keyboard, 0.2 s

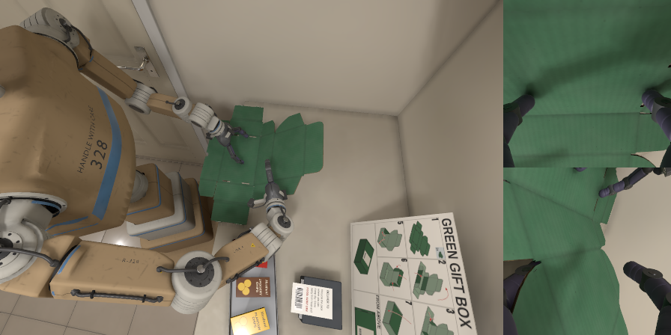R 36 745 317, -6 42 91, -20 -90 40, 74, tips 0 -46 146, 0 44 147. L -66 813 453, 54 84 -8, 13 1 99, 107, tips 0 63 146, 0 -61 147. Base. Camera 1670, -4 91 41, 100 4 0

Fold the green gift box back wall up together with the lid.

R> a10 r6 s2 i1 q4 l6 x15 L> x2
